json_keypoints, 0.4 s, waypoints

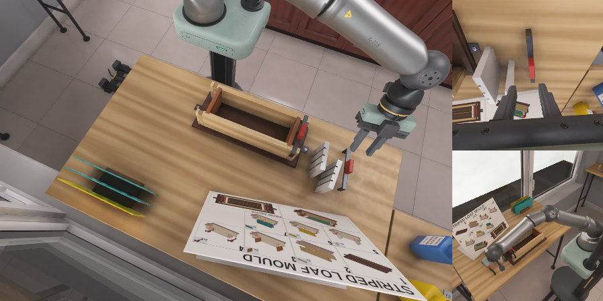R 378 641 130, 44 6 -89, -12 99 0, 33. Base. Camera 719 380 701, -31 -12 -94, -40 92 1
{"arm": {"points": [325.1, 633.9, 237.5, 381.5, 614.6, 130.1, 374.9, 667.4, 130.3]}, "base": [0.0, 0.0, 0.000]}

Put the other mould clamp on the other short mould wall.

{"arm": {"points": [327.8, 645.1, 201.7, 384.8, 626.1, 94.4, 377.9, 678.9, 94.6]}, "base": [0.0, 0.1, 0.000]}
